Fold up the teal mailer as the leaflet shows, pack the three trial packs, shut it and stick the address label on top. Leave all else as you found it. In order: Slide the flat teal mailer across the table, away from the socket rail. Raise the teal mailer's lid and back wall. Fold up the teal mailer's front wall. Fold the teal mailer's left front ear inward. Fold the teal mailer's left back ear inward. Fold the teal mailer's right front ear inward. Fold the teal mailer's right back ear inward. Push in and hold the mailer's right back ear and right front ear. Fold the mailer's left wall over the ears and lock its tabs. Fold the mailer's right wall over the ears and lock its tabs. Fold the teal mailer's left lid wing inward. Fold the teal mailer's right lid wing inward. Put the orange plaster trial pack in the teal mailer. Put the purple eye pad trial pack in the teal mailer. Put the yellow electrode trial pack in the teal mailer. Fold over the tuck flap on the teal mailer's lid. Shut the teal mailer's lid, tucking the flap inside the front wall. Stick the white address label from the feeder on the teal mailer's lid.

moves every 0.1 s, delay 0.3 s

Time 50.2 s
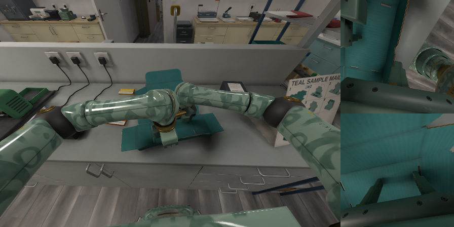C549 R514618340496599514597501524076e584562307 L502606304510599501524498403000e425562297 E495549

hold
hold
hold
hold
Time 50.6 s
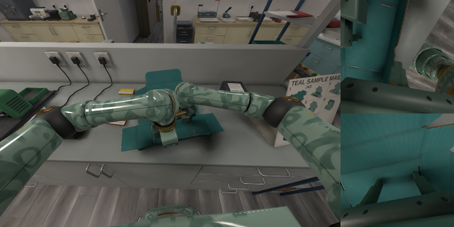C549 R514618340496599514597501524076e584562307 L502606304510599501524498403000e425562297 E495549

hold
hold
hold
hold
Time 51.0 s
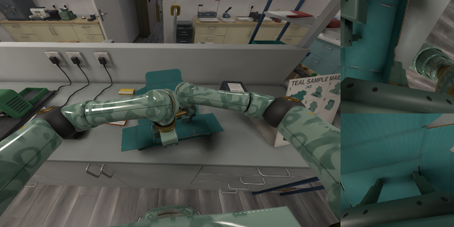C549 R514618340496599514597501524076e584562307 L502606304510599501524498403000e425562297 E495549

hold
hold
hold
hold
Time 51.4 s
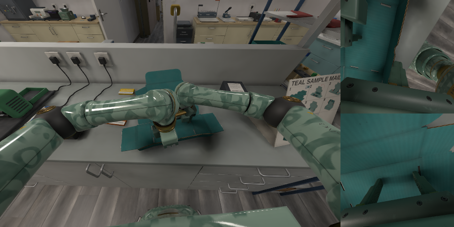C549 R514618340496599514597501524076e584562307 L502606304510599501524498403000e425562297 E495549

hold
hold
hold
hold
